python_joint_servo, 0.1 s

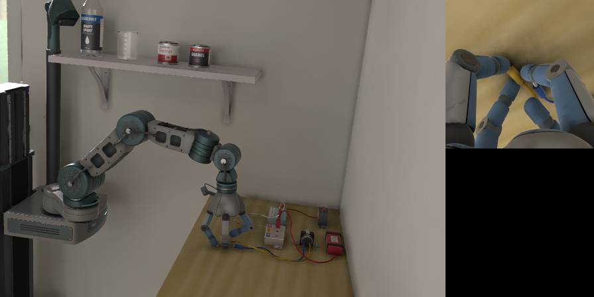R joints 47 -38 36 70 -3 70 -13, 654 -186 21, 6 1 -100, 99 13 6, 32, tips 0 -31 157, 15 0 158, 0 21 124, -13 0 157. Torso joints 424. Base. Camera 801 -1598 678, -12 96 -25, 99 15 9
arm.servo_j([0.813, -0.662, 0.629, 1.225, -0.047, 1.226, -0.233])
arm.gripper.move(0.032)
arm.move_thumb(0.000, -0.031, 0.157)
arm.move_index(0.015, 0.000, 0.158)
arm.move_middle(0.000, 0.021, 0.124)
arm.move_ring(-0.013, 0.000, 0.157)
torso.move(0.424)
base.move(0.000, 0.000, 0.000)

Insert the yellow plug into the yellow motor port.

arm.servo_j([0.814, -0.663, 0.629, 1.226, -0.048, 1.223, -0.232])
arm.move_thumb(0.000, -0.030, 0.158)
arm.move_index(0.010, 0.000, 0.155)
arm.move_middle(0.000, 0.020, 0.125)
arm.move_ring(-0.009, 0.000, 0.156)
